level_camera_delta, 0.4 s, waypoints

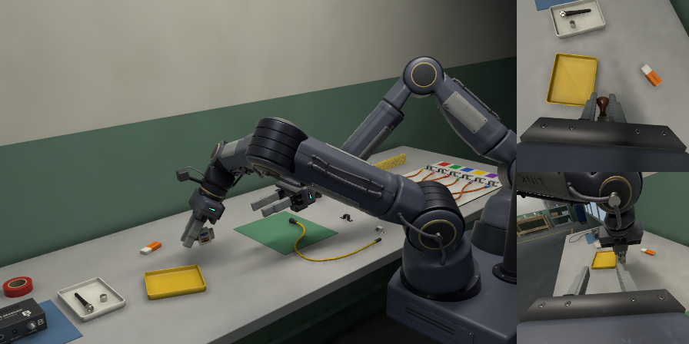R -3 485 1213, -87 25 -43, -42 10 90, 50. L -183 554 1193, -48 87 -16, -30 1 95, 21. Camera 1428, -1 31 95, 100 2 0

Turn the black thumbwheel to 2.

R441534502509498514500 L540442487497493498479
